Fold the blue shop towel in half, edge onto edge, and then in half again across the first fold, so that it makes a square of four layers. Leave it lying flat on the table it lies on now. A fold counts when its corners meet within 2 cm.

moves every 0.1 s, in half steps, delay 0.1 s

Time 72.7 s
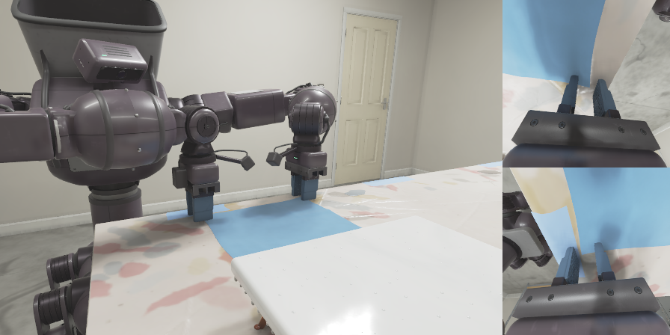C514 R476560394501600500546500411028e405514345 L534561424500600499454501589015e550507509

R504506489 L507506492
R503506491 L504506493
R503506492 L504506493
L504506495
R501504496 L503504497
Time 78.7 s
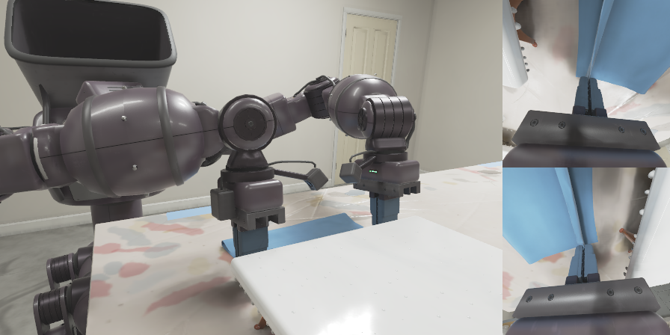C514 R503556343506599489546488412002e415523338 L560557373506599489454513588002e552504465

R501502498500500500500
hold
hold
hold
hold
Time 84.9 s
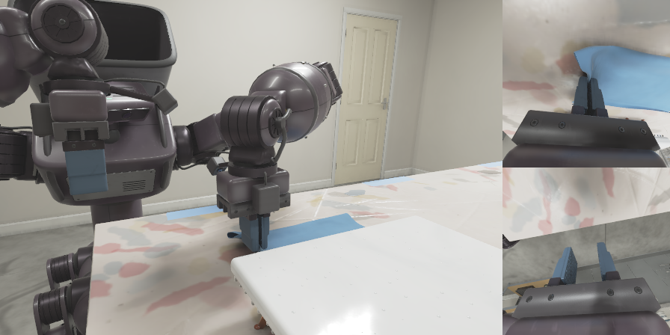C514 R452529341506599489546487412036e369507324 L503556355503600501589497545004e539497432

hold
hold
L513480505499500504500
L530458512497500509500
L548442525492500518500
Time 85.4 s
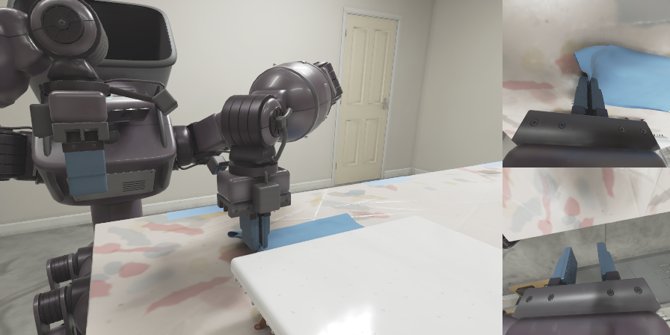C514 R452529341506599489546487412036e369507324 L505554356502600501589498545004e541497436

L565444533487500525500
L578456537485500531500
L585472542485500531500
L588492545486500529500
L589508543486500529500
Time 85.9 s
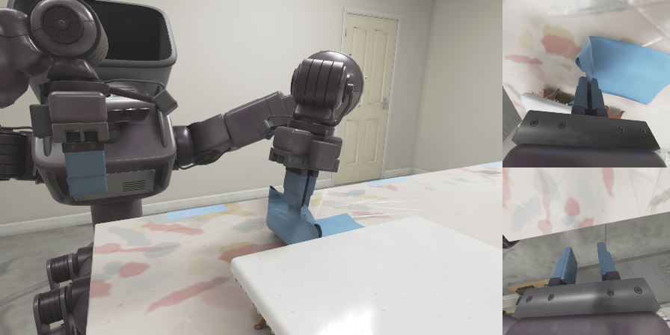C514 R452529341506599489546487412036e369507324 L523542365478597489587525543004e552504458

L585524542485500531500
L582534539485500531500
L572542535486500529500
L560546529486500529500
L542542521487500525500
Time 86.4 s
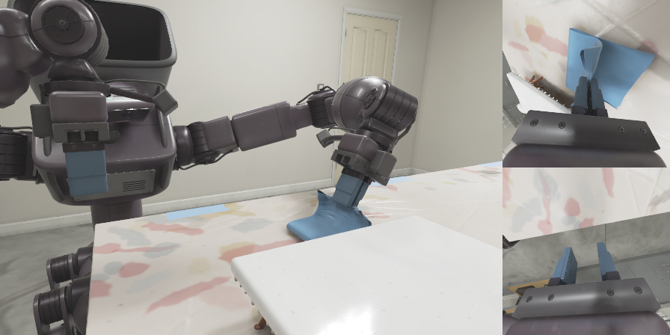C514 R452529341506599489546487412036e369507324 L544550375453585477576553538004e556513473

L529530514489500520500
L514516507494500511500
hold
hold
L498500499500500500500
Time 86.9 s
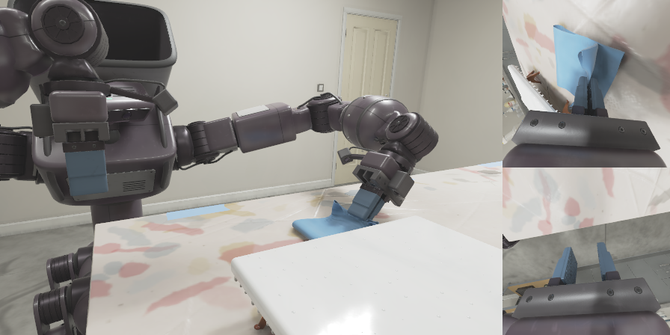C514 R452529341506599489546487412036e369507324 L550555378443577471569564534004e556515476

L500502500
L509506503
L518508508500500500523
L514506507
L505502504
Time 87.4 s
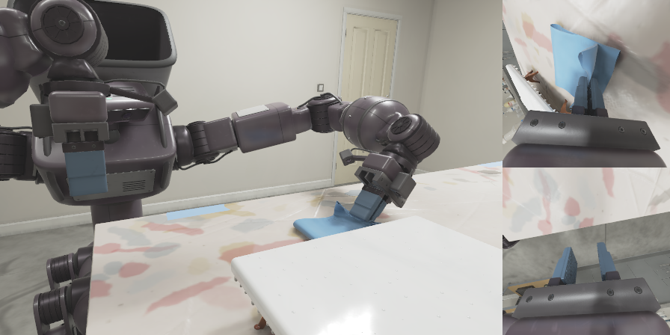C514 R452529341506599489546487412036e369507324 L552556379443577471569564534004e556515476

hold
hold
hold
L502498501
L509488503
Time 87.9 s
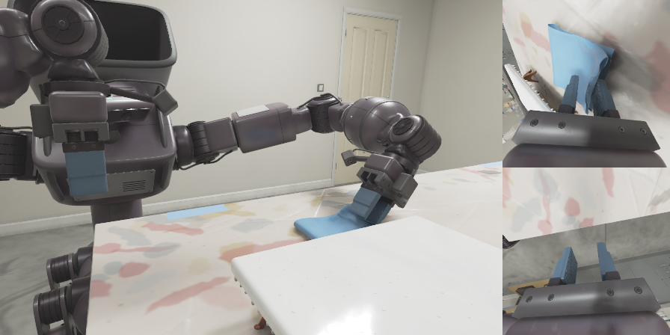C514 R452529341506599489546487412036e369507324 L552557379443577471569564534027e556515477

L518478508501500498500
L522476510505498485500
L523480508510498472500
L524480504512498466500
L527482501512498464500
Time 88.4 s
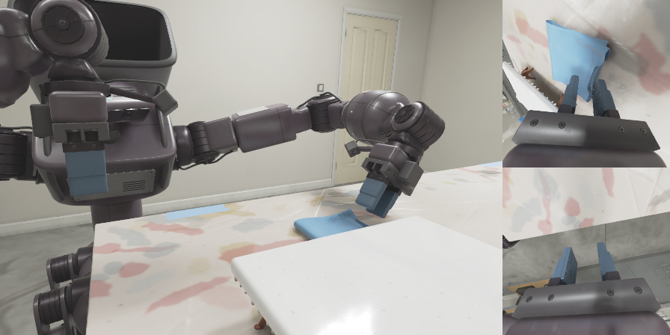C514 R452529341506599489546487412036e369507324 L557552381454585474576553537027e556515477

R500500500 L527484495513498462500
L524486487513498462488
L520492479512498464500
L517500476512498464474e497488465
L514504477512498464500e498492468
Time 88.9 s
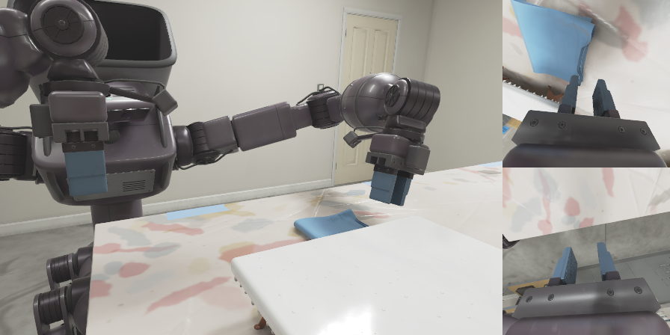C514 R452529341506599489546487412036e369507324 L563548378485598484588521543025e555511470

L510504482512498466500
L506500489506498477500
hold
hold
L500502500
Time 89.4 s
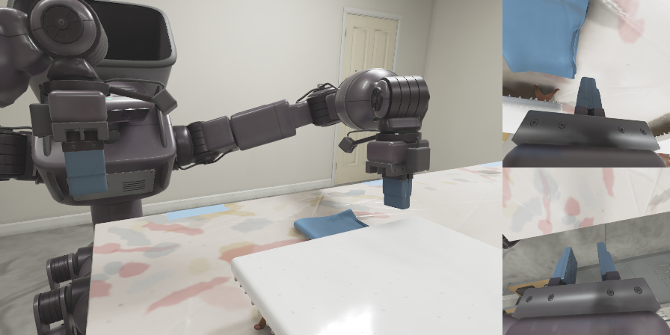C514 R452529341506599489546487412036e369507324 L565549375505599490589500545000e554510466

hold
L489508494
L471524479
L462540474
L470550481
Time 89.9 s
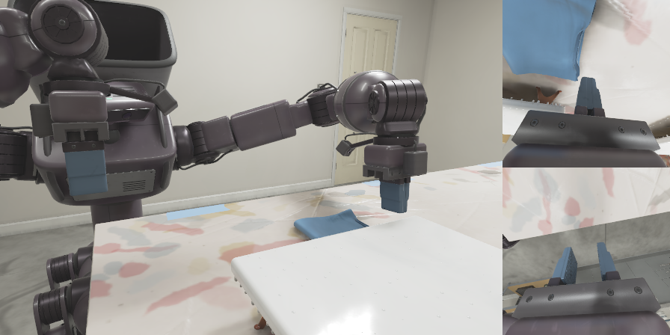C514 R452529341506599489546487412036e369507324 L561552372505599490589500545000e554509463

L486548493
L494536498
L498512499
L500488500
L500460500
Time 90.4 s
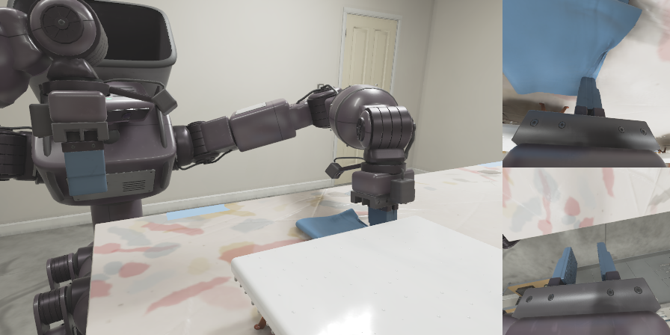C514 R452529341506599489546487412036e369507324 L558560371505599490589500545000e554510462

L500438500
L504426506
L513426513
L523430527502500501517
L534438541
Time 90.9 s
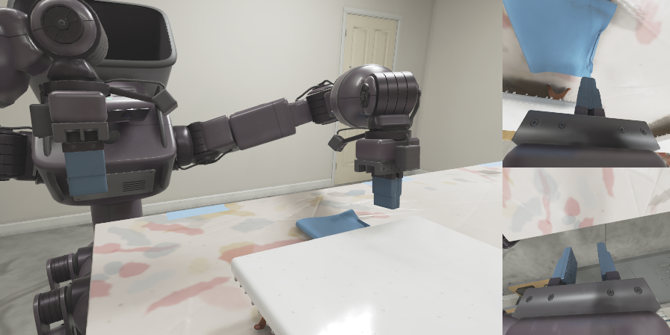C514 R452529341506599489546487412036e369507324 L560543372505599490589500545000e554507464

L544448555500500500539
L551458562
L548468559500500500540
L541476548500500500540
L529486533501500498534
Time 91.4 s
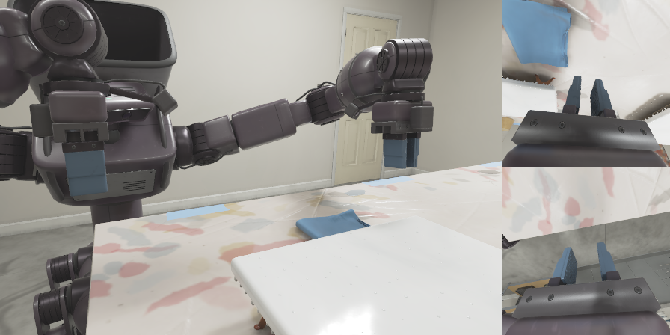C514 R451529341506599489546487412036e369507324 L571531386504599490589501545034e555510474

L514494515
hold
hold
hold
hold
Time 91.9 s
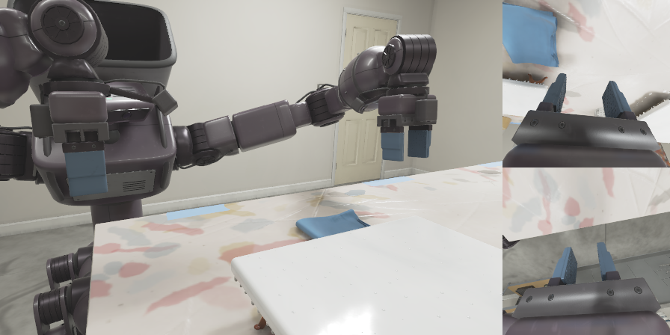C514 R452529341506599489546487412036e369507324 L574530390505599490589500545060e555511475

hold
L500500500
hold
hold
hold
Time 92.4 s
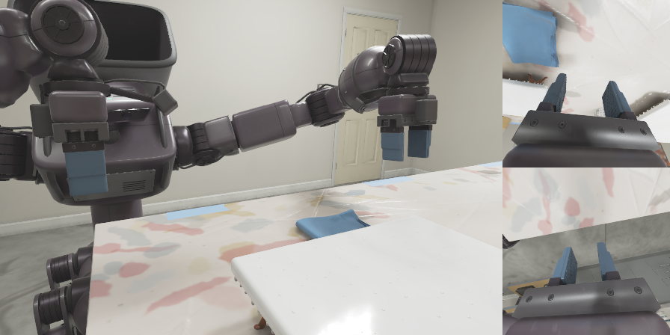C514 R452529341506599489546487412036e369507324 L574530390505599490589500545060e555511475

done
